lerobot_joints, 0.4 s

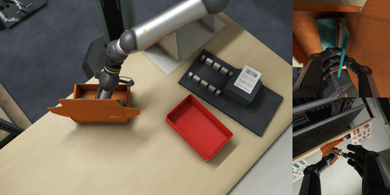R joints 6 90 -79 99 12 64 -35, 239 -338 910, 17 95 -25, -87 26 42, 31, tips 0 -25 145, 23 23 147, 0 24 147, -23 24 146. L joints 77 55 -105 115 -34 -35 -42, 571 181 929, 56 -21 -80, 83 18 53, 5, tips 0 11 145, 23 -11 146, 0 -11 146, -23 -11 146. Torso joints 821. Base. Camera 848 434 1838, -34 -9 -94, -23 97 -1
{"right_j1.pos": 6.0, "right_j2.pos": 89.8, "right_j3.pos": -79.3, "right_j4.pos": 98.5, "right_j5.pos": 12.2, "right_j6.pos": 64.2, "right_j7.pos": -34.9, "right_grip.pos": 25, "right_thumb_x.pos": 0.0, "right_thumb_y.pos": -25.3, "right_thumb_z.pos": 144.7, "right_index_x.pos": 23.0, "right_index_y.pos": 23.4, "right_index_z.pos": 146.5, "right_middle_x.pos": 0.0, "right_middle_y.pos": 23.7, "right_middle_z.pos": 146.6, "right_ring_x.pos": -23.0, "right_ring_y.pos": 23.6, "right_ring_z.pos": 146.4, "left_j1.pos": 77.3, "left_j2.pos": 54.9, "left_j3.pos": -104.8, "left_j4.pos": 114.7, "left_j5.pos": -33.5, "left_j6.pos": -35.3, "left_j7.pos": -42.0, "left_grip.pos": 4, "left_thumb_x.pos": 0.0, "left_thumb_y.pos": 11.1, "left_thumb_z.pos": 144.7, "left_index_x.pos": 23.0, "left_index_y.pos": -11.2, "left_index_z.pos": 146.4, "left_middle_x.pos": 0.0, "left_middle_y.pos": -11.2, "left_middle_z.pos": 146.0, "left_ring_x.pos": -23.0, "left_ring_y.pos": -10.9, "left_ring_z.pos": 146.2, "t1.pos": 821.1, "forward.pos": 0.0, "left.pos": 0.0, "turn_left.pos": 0.0}

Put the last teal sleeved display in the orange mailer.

{"right_j1.pos": 6.0, "right_j2.pos": 89.8, "right_j3.pos": -79.3, "right_j4.pos": 98.5, "right_j5.pos": 12.1, "right_j6.pos": 64.2, "right_j7.pos": -34.9, "right_grip.pos": 25, "right_thumb_x.pos": 0.0, "right_thumb_y.pos": -25.1, "right_thumb_z.pos": 144.5, "right_index_x.pos": 23.0, "right_index_y.pos": 23.8, "right_index_z.pos": 146.6, "right_middle_x.pos": 0.0, "right_middle_y.pos": 23.9, "right_middle_z.pos": 146.1, "right_ring_x.pos": -23.0, "right_ring_y.pos": 24.0, "right_ring_z.pos": 146.5, "left_j1.pos": 77.8, "left_j2.pos": 48.6, "left_j3.pos": -106.1, "left_j4.pos": 107.6, "left_j5.pos": -40.1, "left_j6.pos": -33.1, "left_j7.pos": -36.3, "left_grip.pos": 5, "left_thumb_x.pos": 0.0, "left_thumb_y.pos": 12.1, "left_thumb_z.pos": 144.8, "left_index_x.pos": 23.0, "left_index_y.pos": -12.2, "left_index_z.pos": 146.4, "left_middle_x.pos": 0.0, "left_middle_y.pos": -12.2, "left_middle_z.pos": 146.0, "left_ring_x.pos": -23.0, "left_ring_y.pos": -12.0, "left_ring_z.pos": 146.2, "t1.pos": 820.9, "forward.pos": 0.0, "left.pos": 0.0, "turn_left.pos": 0.0}
